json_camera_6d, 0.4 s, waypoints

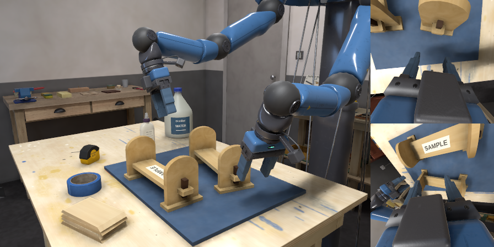R -57 -37 887, 29 96 1, -43 12 89, 60. L 175 125 758, -13 80 58, 94 -9 33, 60. Base. Camera 412, -2 -97 -24
{"right": {"position": [-0.057, -0.037, 0.887], "rotation": [-0.854, 0.262, -0.449, -0.433, 0.122, 0.893], "gripper": 0.060}, "left": {"position": [0.175, 0.125, 0.758], "rotation": [-0.315, -0.593, 0.741, 0.940, -0.085, 0.331], "gripper": 0.060}, "base": [0.000, 0.000, 0.000]}

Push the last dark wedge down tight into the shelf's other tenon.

{"right": {"position": [-0.056, -0.036, 0.887], "rotation": [-0.854, 0.262, -0.450, -0.433, 0.122, 0.893], "gripper": 0.060}, "left": {"position": [0.183, 0.135, 0.723], "rotation": [-0.316, -0.587, 0.745, 0.940, -0.084, 0.332], "gripper": 0.060}, "base": [0.000, 0.000, 0.000]}
